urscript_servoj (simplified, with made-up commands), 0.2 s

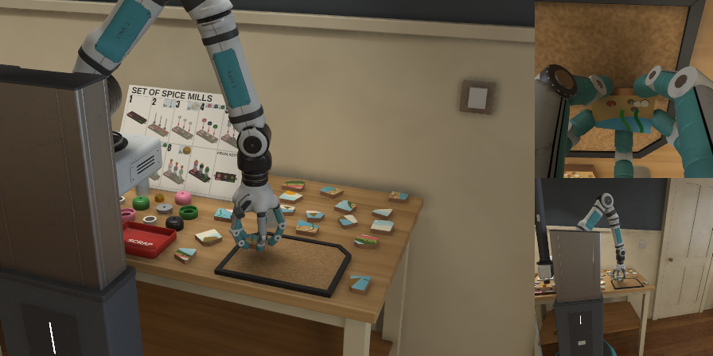R joints 72 28 135 2 17 -112, 172 -338 54, 1 0 -100, 79 61 1, 44, tips 0 -28 146, 26 -9 146, 19 27 146, -17 23 147, -33 -11 146. Torso joints 783. Base. Camera -1044 -851 781, 85 34 -40, 37 -93 -1
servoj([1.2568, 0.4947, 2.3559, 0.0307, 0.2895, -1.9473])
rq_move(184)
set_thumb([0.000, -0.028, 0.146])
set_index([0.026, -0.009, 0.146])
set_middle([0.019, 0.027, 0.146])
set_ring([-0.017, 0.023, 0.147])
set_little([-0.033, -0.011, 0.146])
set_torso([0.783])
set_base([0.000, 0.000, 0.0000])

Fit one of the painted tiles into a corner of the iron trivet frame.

servoj([1.3634, 0.4799, 2.4304, 0.0018, 0.2340, -2.0397])
rq_move(208)
set_thumb([0.000, -0.021, 0.144])
set_index([0.018, -0.004, 0.142])
set_middle([0.011, 0.018, 0.142])
set_ring([-0.008, 0.012, 0.141])
set_little([-0.021, -0.007, 0.141])
set_base([0.000, 0.000, 0.0003])
